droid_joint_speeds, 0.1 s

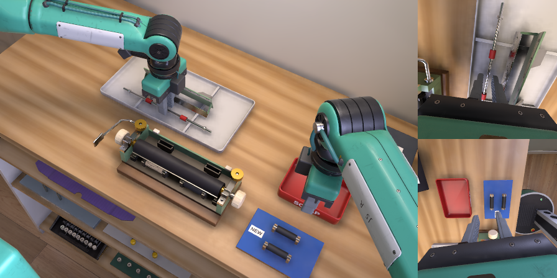R joints 126 66 -124 112 -77 85 121, 514 -382 158, -1 0 -100, -98 -17 1, 34. L joints 87 16 -94 81 88 -84 -24, 636 11 29, 0 -1 -100, 100 1 0, 18. Torso joints 564. Base. Camera 102 -382 812, 52 27 -81, 51 -86 5

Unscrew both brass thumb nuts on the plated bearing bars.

[0.09, -0.01, 0.05, -0.03, 0.09, 0.12, -0.02, 0.69, 0.43, 0.01, 0.09, 0.07, 0.37, -0.27, 0.03, 0.84, -0.063, 0.000, 0.000, 0.00]
